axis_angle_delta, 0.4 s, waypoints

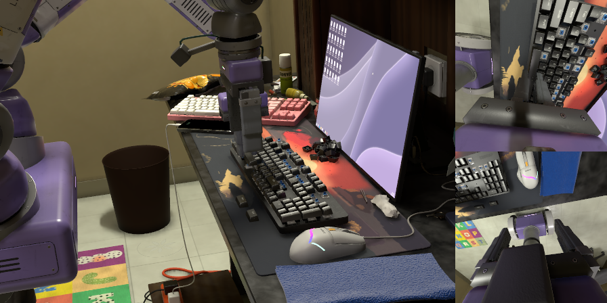R 429 -70 226, 0 0 -100, 0 -100 0, 94. L 500 301 61, 0 0 -100, 100 1 0, 15. Camera 221 -1168 608, 15 93 -35, 98 -19 -8

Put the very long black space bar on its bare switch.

right position: 0.0 0.0 0.0
left position: 0.1 0.0 -0.2; rotation: 0.57 -0.82 -0.05 0.2; gripper: 1.1
